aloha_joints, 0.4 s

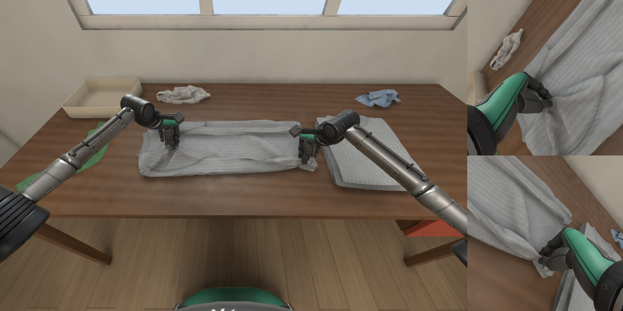R joints 37 42 -40 93 39 -71 30, 539 -240 832, -17 -1 -98, 98 4 -17, 0, tips 14 38 126, 21 52 126, 4 52 126, -13 47 122, -28 49 110. L joints 50 34 -46 75 45 -66 14, 600 219 838, -16 4 -99, -96 21 17, 0, tips 17 -40 126, 22 -55 126, 9 -55 127, -12 -47 122, -28 -49 109. Torso joints 292. Base. Head 0 45. Camera 114 0 1343, 65 0 -76, 0 -100 0
[0.868, 0.598, -0.802, 1.309, 0.789, -1.157, 0.252, 0.00, 0.017, -0.040, 0.126, 0.022, -0.055, 0.126, 0.009, -0.055, 0.127, -0.012, -0.047, 0.122, -0.028, -0.049, 0.109, 0.651, 0.741, -0.696, 1.618, 0.676, -1.238, 0.517, 0.00, 0.014, 0.038, 0.126, 0.021, 0.052, 0.126, 0.004, 0.052, 0.126, -0.013, 0.047, 0.122, -0.028, 0.049, 0.110, 0.292, 0.000, 0.000, 0.000, -0.001, 0.784]

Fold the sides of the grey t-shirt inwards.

[0.868, 0.598, -0.803, 1.310, 0.787, -1.157, 0.254, 0.00, 0.016, -0.034, 0.123, 0.021, -0.063, 0.125, 0.005, -0.063, 0.125, -0.013, -0.067, 0.123, -0.029, -0.068, 0.110, 0.651, 0.741, -0.695, 1.618, 0.676, -1.238, 0.517, 0.08, 0.015, 0.031, 0.124, 0.021, 0.064, 0.127, 0.004, 0.065, 0.126, -0.013, 0.066, 0.123, -0.029, 0.069, 0.110, 0.292, 0.000, 0.000, 0.000, -0.001, 0.784]
